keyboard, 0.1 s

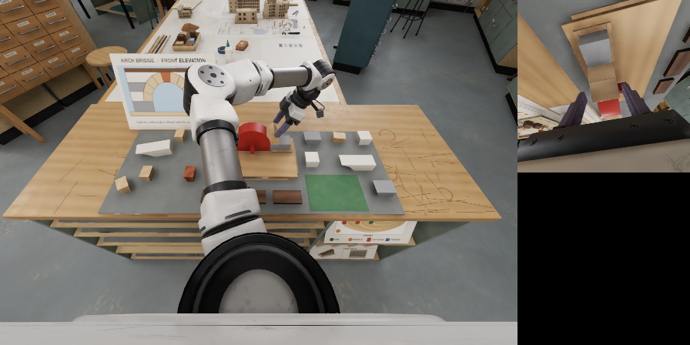R 70 500 558, -49 87 -1, 2 0 -100, 64. Base. Head 0 55. Camera 631, 0 82 57, 100 0 0

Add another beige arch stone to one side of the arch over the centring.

> d21 r2 w1 q5 l3 z4
